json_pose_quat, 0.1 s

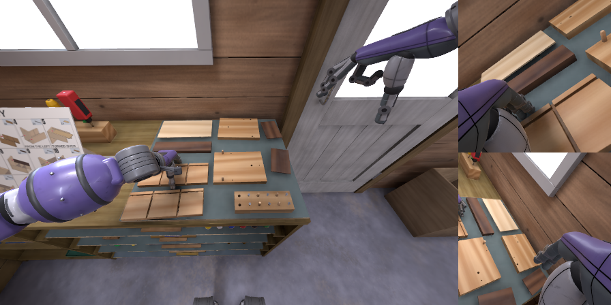R 438 -244 335, 1 0 -100, 82 57 1, 96, tips 15 -12 123, 24 106 124, 6 106 125, -10 40 66. L 469 195 33, 0 0 -100, -100 -5 0, 96, tips 15 10 124, 21 -103 125, 4 -104 126, -13 -104 122. Base. Head 0 49. Camera 160 0 503, 66 0 -76, 0 -100 0
{"right": {"position": [0.438, -0.244, 0.335], "rotation": [0.003, 0.462, 0.887, 0.003], "gripper": 0.096, "thumb": [0.015, -0.012, 0.123], "index": [0.024, 0.106, 0.124], "middle": [0.006, 0.106, 0.125], "ring": [-0.010, 0.040, 0.066]}, "left": {"position": [0.469, 0.195, 0.033], "rotation": [0.000, 0.725, -0.689, -0.001], "gripper": 0.096, "thumb": [0.015, 0.010, 0.124], "index": [0.021, -0.103, 0.125], "middle": [0.004, -0.104, 0.126], "ring": [-0.013, -0.104, 0.122]}, "base": [0.000, 0.000, 0.000], "head": [0.000, 0.856]}

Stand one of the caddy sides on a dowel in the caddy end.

{"right": {"index": [0.023, 0.105, 0.124]}, "left": {"position": [0.469, 0.196, 0.028], "index": [0.021, -0.104, 0.125], "middle": [0.004, -0.103, 0.126]}}
